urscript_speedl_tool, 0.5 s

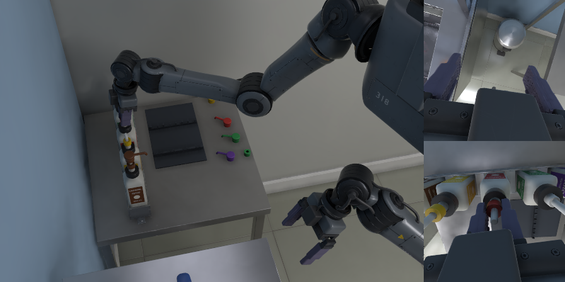R -260 1241 1081, -14 99 -5, -31 0 95, 22. L 202 1119 603, -47 87 -16, -31 0 95, 94. Base. Camera 2243, 0 78 62, 100 0 0

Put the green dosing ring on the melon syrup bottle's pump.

speedl(in_tool([-0.026, -0.001, 0.004, 0.00, 0.00, -0.01]), a=5) # right
rq_move(151) # right
speedl(in_tool([0.000, 0.000, 0.000, 0.00, 0.00, 0.00]), a=5) # left
rq_move(0) # left
set_base([0.000, 0.000, 0.000])
